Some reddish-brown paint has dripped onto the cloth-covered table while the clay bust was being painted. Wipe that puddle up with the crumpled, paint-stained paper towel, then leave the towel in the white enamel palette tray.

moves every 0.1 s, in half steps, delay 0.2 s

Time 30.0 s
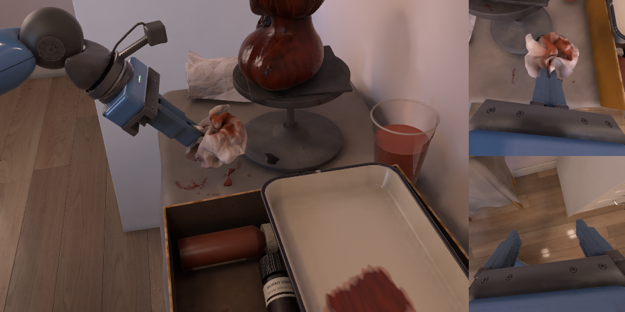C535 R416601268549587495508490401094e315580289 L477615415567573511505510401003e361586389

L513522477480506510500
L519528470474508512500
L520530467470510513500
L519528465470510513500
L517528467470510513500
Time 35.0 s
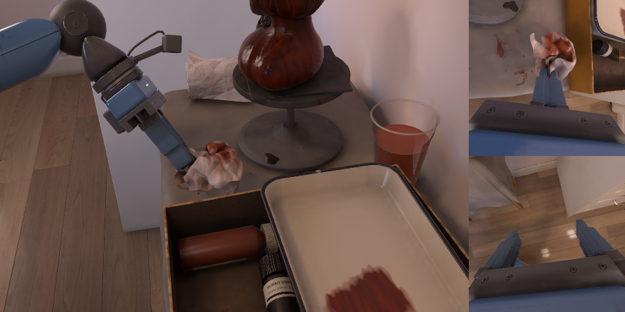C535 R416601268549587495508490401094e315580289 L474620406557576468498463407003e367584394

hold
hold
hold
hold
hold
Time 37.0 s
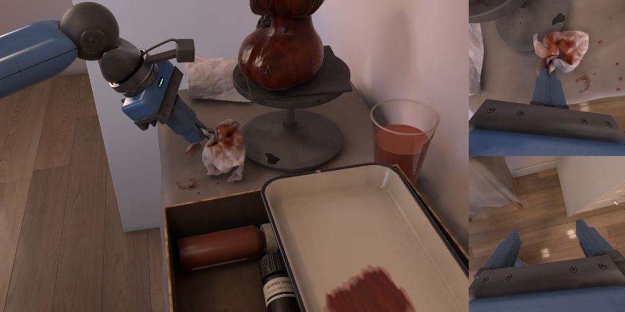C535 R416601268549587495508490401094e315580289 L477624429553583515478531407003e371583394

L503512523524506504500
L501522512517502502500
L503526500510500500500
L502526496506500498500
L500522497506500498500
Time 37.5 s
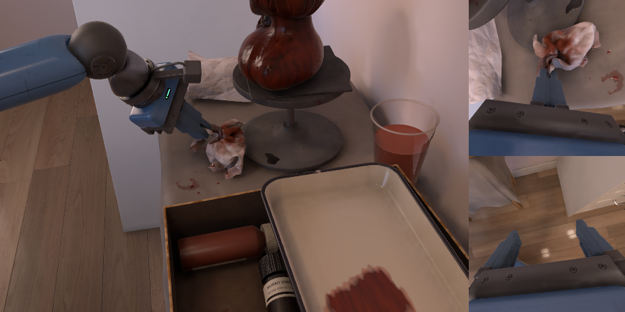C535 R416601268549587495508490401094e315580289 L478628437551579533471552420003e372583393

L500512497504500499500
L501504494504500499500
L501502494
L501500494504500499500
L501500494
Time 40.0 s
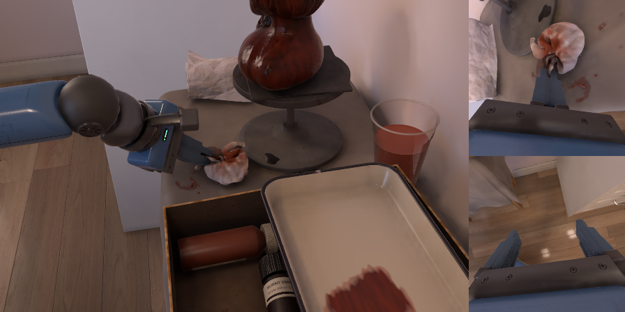C535 R416601268549587495508490401094e315580289 L479632425554571545474566429003e368584388

L476472498504500499500
L466478501506500498500
L461490502506500498500
L474498502
hold
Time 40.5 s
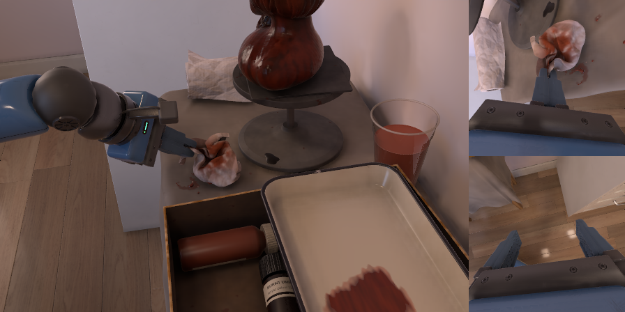C535 R416601268549587495508490401094e315580289 L472626424555568548474569432003e362586387

hold
hold
hold
L497500500
L492508499502500499500
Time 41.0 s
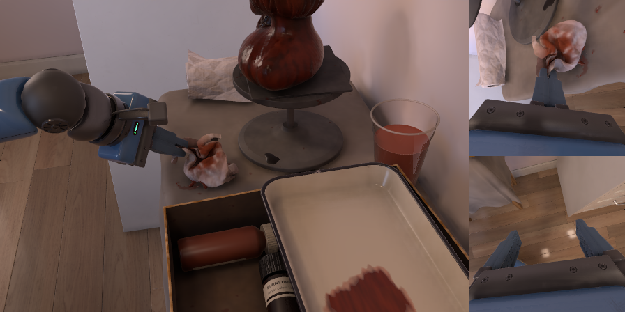C535 R416601268549587495508490401094e315580289 L470626425555568549475569432003e358586386

L486520495504500499500
L489524493
L494524492503500500500
L498516491
L501506492502500499500
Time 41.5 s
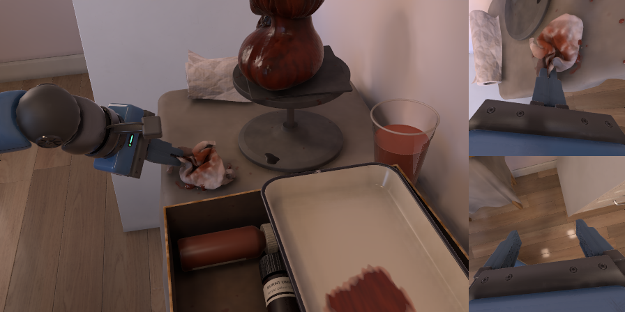C535 R416601268549587495508490401094e315580289 L468630423555567550475571434003e356587386

L502500493502500499500
L501500492502500499500
L501500492503500500500
L502500493503500500500
L504500492
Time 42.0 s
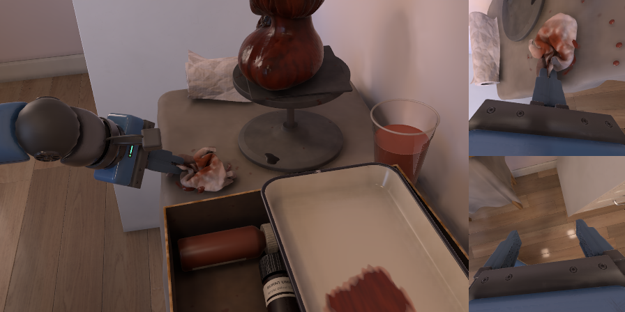C535 R416601268549587495508490401094e315580289 L468632421556565552475572435003e356587385

L503500490502500499500
L503500488
L505500486
L506500485
L507500487
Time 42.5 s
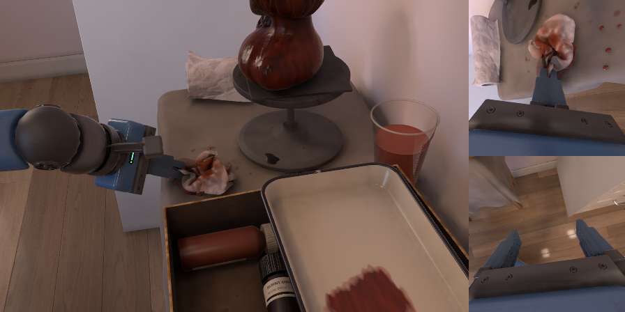C535 R416601268549587495508490401094e315580289 L469632419556564553476573437003e356587385

L505500491
L502500493
L502500496
hold
hold
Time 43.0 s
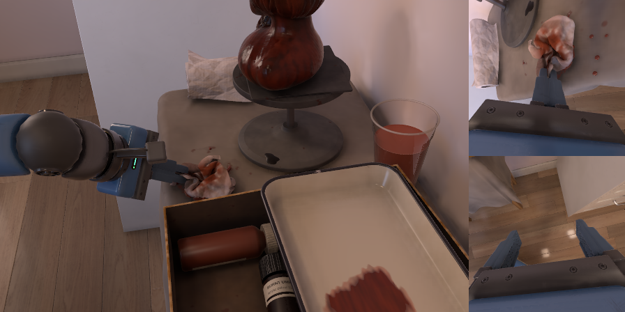C535 R416601268549587495508490401094e315580289 L470632416556564553476573437003e358586384

hold
hold
hold
hold
hold
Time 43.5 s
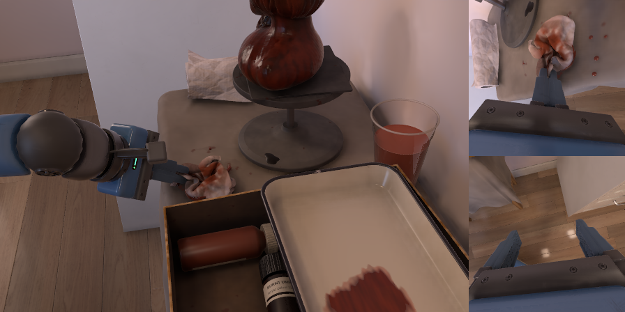C535 R416601268549587495508490401094e315580289 L470632416556564553476573437003e358586384

L501490502501504502500
L501478502504508505500
L502464503509514508500
L506454505511520511500
L511456504517528515500
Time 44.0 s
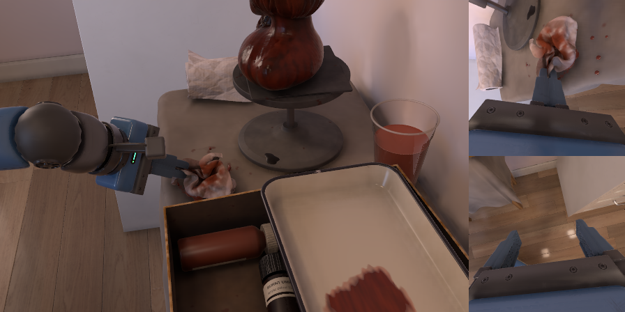C535 R416601268549587495508490401094e315580289 L471630416556564552473574438003e358586385

L512464503521534517500
L514474502525538519500
L517480502528540519500
L517484502528542519500
L516484501528544519500
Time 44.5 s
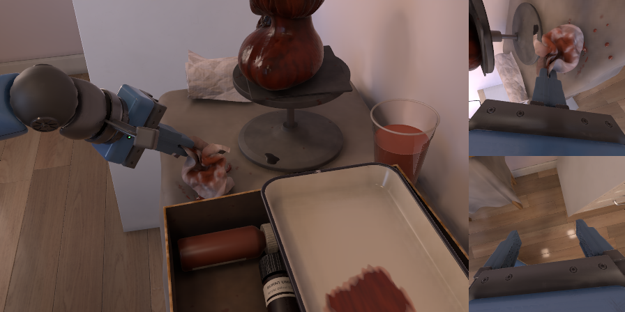C535 R416601268549587495508490401094e315580289 L474619417561565546444576467003e358586385

L516484501529544518500
L516486501529542515500
L516490501531542514500
L516492501531542514500
L514496502531542514500
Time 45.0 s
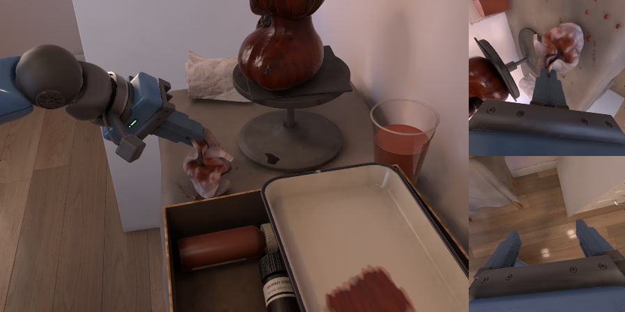C535 R416601268549587495508490401094e315580289 L478615417567564538428569509003e360586386

L514498502533542513500
L514498502534542511500
L515498503535542509500
L517498502535542509500
L514500502535540509500
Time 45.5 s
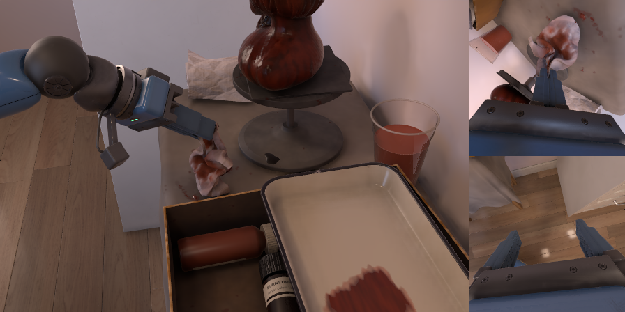C535 R416601268549587495508490401094e315580289 L482614417572563529434550557003e361586387

L514500502536540507500
L514498502536540505500
L514498502535538503500
L514498502534534504500
L511498501525526503500
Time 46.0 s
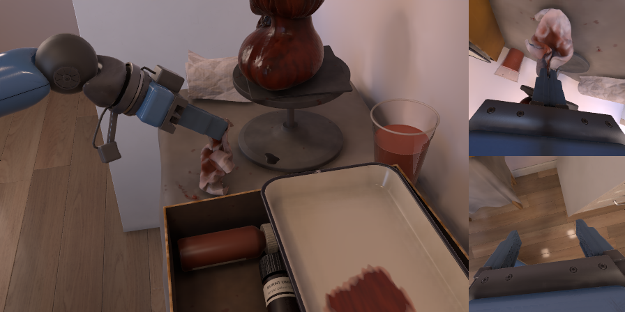C535 R416601268549587495508490401094e315580289 L487614418578559520461520590003e363585389

L504500502517516502500
L500500500508508501500
hold
L500498500
hold
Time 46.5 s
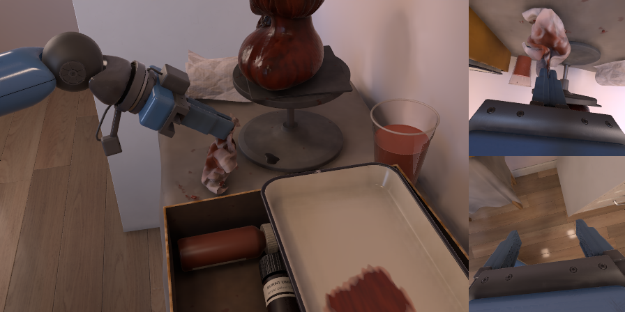C535 R416601268549587495508490401094e315580289 L489614418580558516481500598003e364585390

hold
hold
hold
hold
L500492503500500497500
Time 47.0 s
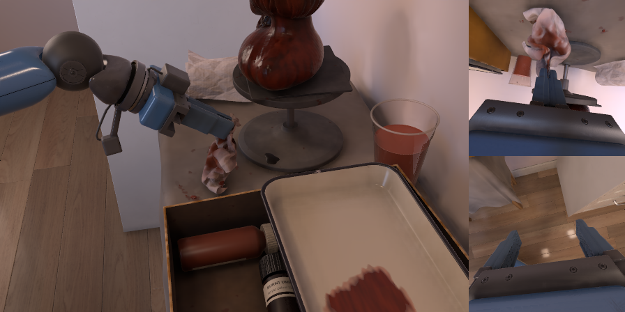C535 R416601268549587495508490401094e315580289 L489614418580558516481500598003e365585390

L499486506501502494500
L501482512503502488500
L506480518504500479500
L509488521504500476500
L509498521504500476500
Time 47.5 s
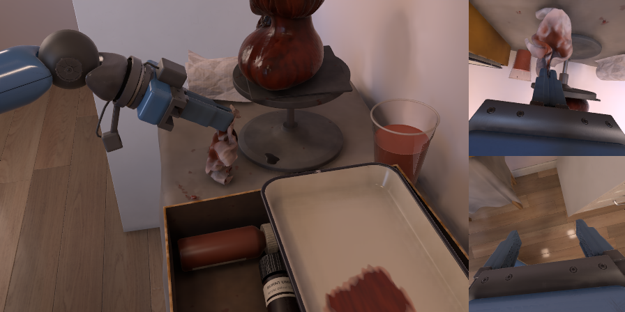C535 R416601268549587495508490401094e315580289 L489611420584552516482500598003e363585390

L505512514504500482500
L499522506501500492500
L494524502500500497500
L493520501
L492514499
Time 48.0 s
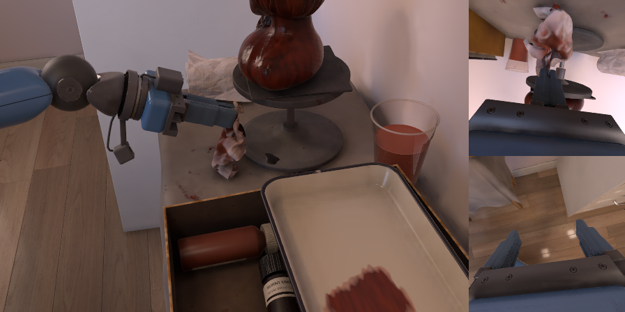C535 R416601268549587495508490401094e315580289 L491612424591538517482500598003e361586390

L492508499500500503500
L492508499
L490506497
L490506497500500503500
L492506499
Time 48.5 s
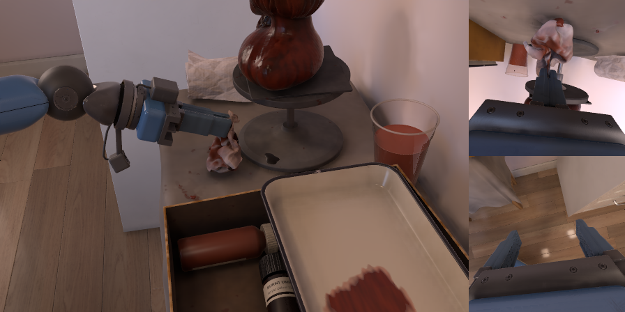C535 R416601268549587495508490401094e315580289 L489616424591539517482500598003e360586389

L492506499
L490506497498500501500
L490506497500500503500
L492506499
L492506499
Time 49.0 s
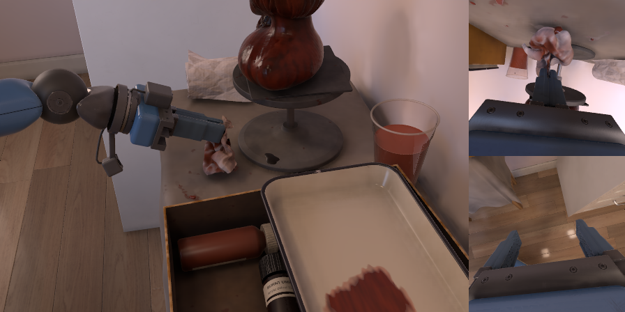C535 R416601268549587495508490401094e315580289 L486618423590540517481500598003e358586389

L492506499500500503500
L490506497
L490506497
L490506497498500501500
L492506499500500503500
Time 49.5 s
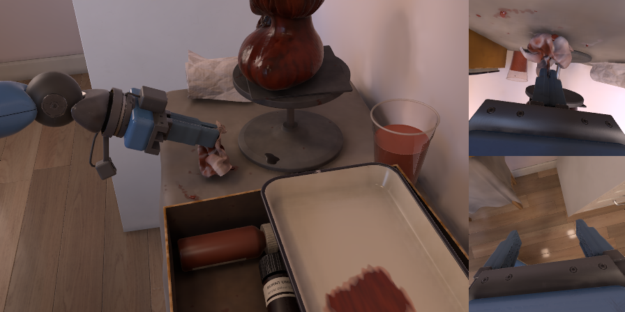C535 R416601268549587495508490401094e315580289 L483620423589542517481500598003e356587388

L492506499500500503500
L490504497
L491504495500500503500
L491504495
L491502495
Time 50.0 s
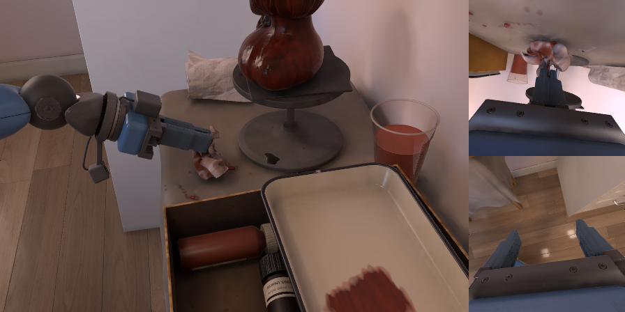C535 R416601268549587495508490401094e315580289 L481622422588544517481500598003e354587388

L491502495500502503500
L491502495
L491504495
L492504493500500503500
L491502495
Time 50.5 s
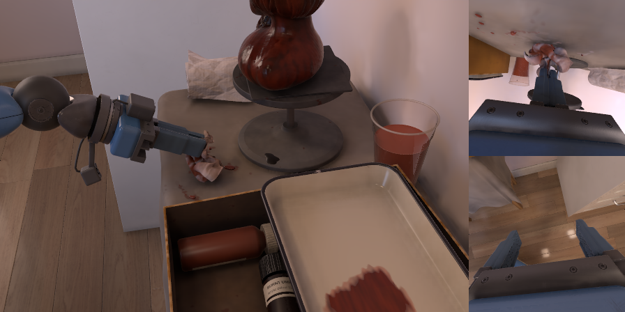C535 R416601268549587495508490401094e315580289 L478623420588546516482500598003e352587387

L491502495500500503500
L491504495
L491502495498502501500
L491502492
L490502490500500503500
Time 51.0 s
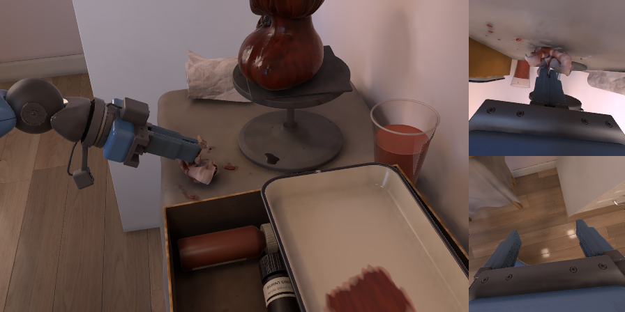C535 R416601268549587495508490401094e315580289 L476624419587548515482500598003e349587386

L490502487
L490500487500502500500
L490500487500502500500
L490502487
L492502486500502503500
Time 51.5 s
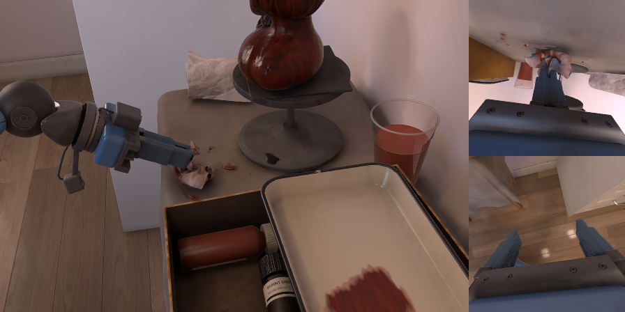C535 R416601268549587495508490401094e315580289 L473624416586549514484500599003e347587385

L493500491
L495500494
hold
hold
hold
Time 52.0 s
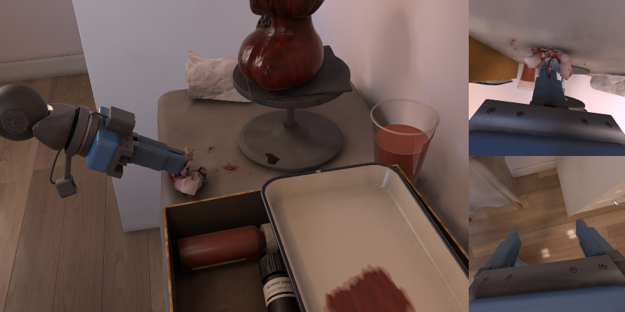C535 R416601268549587495508490401094e315580289 L472625413586550513484500599003e344587385

hold
hold
hold
hold
L500496500
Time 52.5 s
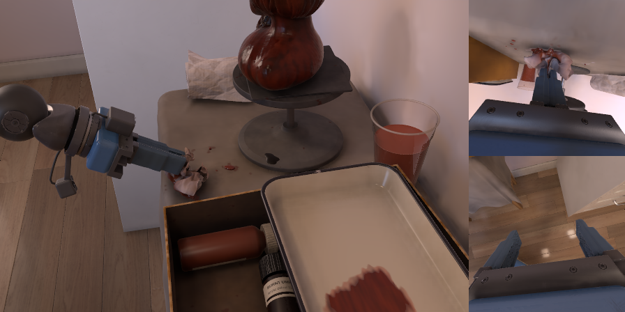C535 R416601268549587495508490401094e315580289 L472625413586550513485500599003e344587385

L500494500
L500492500
L500490500500500503500
L500488500
L500486500
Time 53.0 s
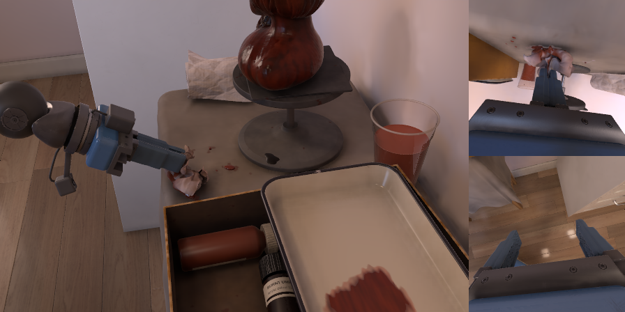C535 R416601268549587495508490401094e315580289 L472624413586550513485500599003e344587385

L500488500498500501500
L500488500500500503500
L501486502
L501484502500500503500
L502478503498500504500
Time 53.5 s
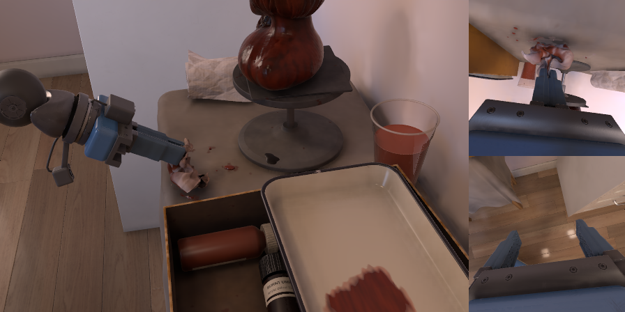C535 R416601268549587495508490401094e315580289 L472620413584552513484500599003e345587385

L506472505499500506500
L506470505499500506500
L506468505499500506500
L506476505
L505482504
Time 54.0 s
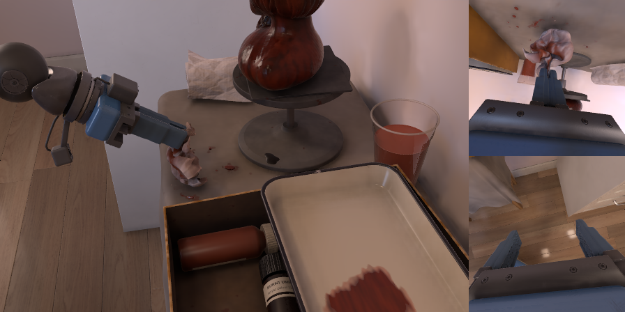C535 R416601268549587495508490401094e315580289 L473613414582556513485500599003e348587385

hold
hold
hold
hold
hold
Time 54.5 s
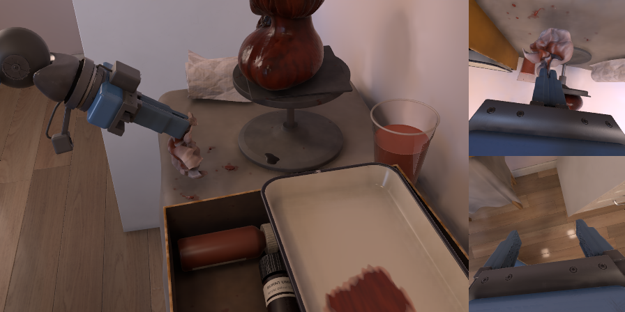C535 R416601268549587495508490401094e315580289 L474610415581557513484500599003e350587386

hold
L511500507
L525502513
L543506520500498503500
L555510525
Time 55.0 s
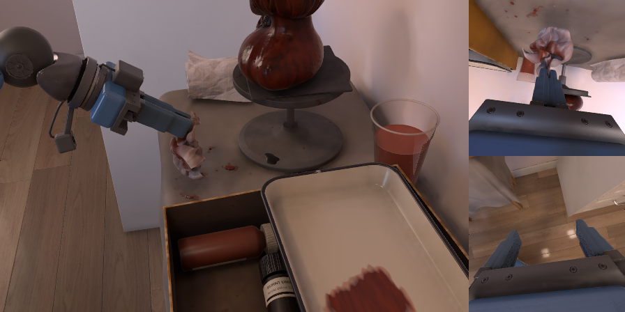C535 R416601268549587495508490401094e315580289 L475610416581557513485500599003e351587386

L558510526
L554508521500498500500
L541510516
L526512510
L511514504
